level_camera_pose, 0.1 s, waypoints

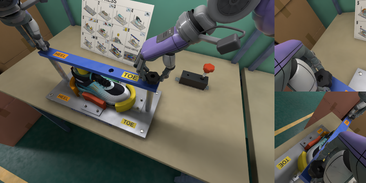R 46 270 245, 1 100 0, -99 1 17, 32, tips 15 25 124, 21 72 125, 4 71 124, -12 68 122. L -342 269 400, -1 100 0, 62 0 -79, 32, tips 16 -23 124, 21 -71 125, 4 -70 125, -12 -66 122. Base. Head 0 54. Camera 491, 0 81 58, 100 0 0
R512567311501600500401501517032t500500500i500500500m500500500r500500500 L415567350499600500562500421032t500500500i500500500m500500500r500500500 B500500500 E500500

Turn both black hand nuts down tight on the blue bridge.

R511567311501600500423501564017t505539483i499472491m501487496r500497500 L415567351500600500529500404017t503460483i499526492m500513496 E502498
